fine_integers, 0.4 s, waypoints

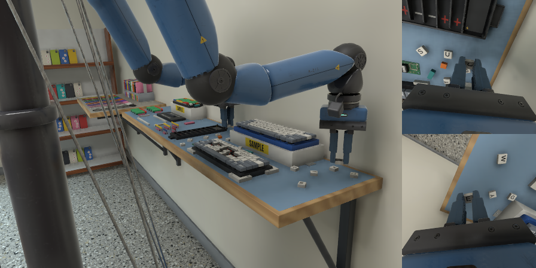R 524 -275 65, 0 0 -100, -62 78 0, 17. L 549 268 46, 0 0 -100, 100 -1 0, 17. Base. Camera -61 -722 319, 43 87 -26, 89 -45 -6
52379,-27507,6483,-10352,29647,64,1727,54862,26755,4637,22312,22078,55,1727,0,0,0

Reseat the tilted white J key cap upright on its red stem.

52321,-27532,6516,-10350,29638,57,1344,45765,20795,6541,22328,22082,15,1336,5,-4,-1
